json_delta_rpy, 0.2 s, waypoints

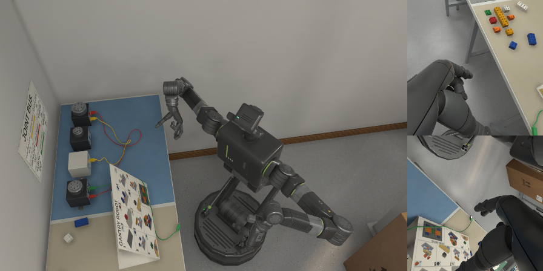R 234 -345 298, 83 10 -55, -47 65 -60, 96, tips 15 -12 123, 24 106 124, 6 106 125, -10 40 66, -21 39 60. L 394 263 264, 25 -65 -72, -61 -68 41, 72, tips 15 12 123, 15 -105 124, 6 -44 75, -10 -41 66, -22 -39 60. Base. Camera 884 498 1652, -45 -41 -79, -70 71 3

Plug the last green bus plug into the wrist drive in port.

{"right": {"position": {"x": 4.2, "y": 1.4, "z": -0.6}, "rotation": {"roll": -1.5, "pitch": -0.9, "yaw": 3.0}, "grip": 0.98, "thumb": {"thumb_x": 0.0, "thumb_y": 6.0, "thumb_z": 1.0}, "index": {"index_x": 0.0, "index_y": -9.0, "index_z": 1.0}, "middle": {"middle_x": 0.0, "middle_y": -7.0, "middle_z": 0.0}, "ring": {"ring_x": -0.1, "ring_y": 0.2, "ring_z": 0.0}, "little": {"little_x": 0.2, "little_y": -0.1, "little_z": -0.1}}, "left": {"position": {"x": 0.1, "y": -7.2, "z": -2.7}, "rotation": {"roll": 1.9, "pitch": -0.9, "yaw": -2.5}, "grip": 0.64, "thumb": {"thumb_x": 1.0, "thumb_y": -11.0, "thumb_z": 1.0}, "index": {"index_x": 0.0, "index_y": 6.5, "index_z": 1.0}, "middle": {"middle_x": 0.0, "middle_y": 0.0, "middle_z": -0.1}, "ring": {"ring_x": 0.0, "ring_y": 0.0, "ring_z": 0.1}, "little": {"little_x": 0.2, "little_y": -0.2, "little_z": -0.7}}, "base": {"forward": -0.1, "left": 0.0, "turn_left": 0.0}}
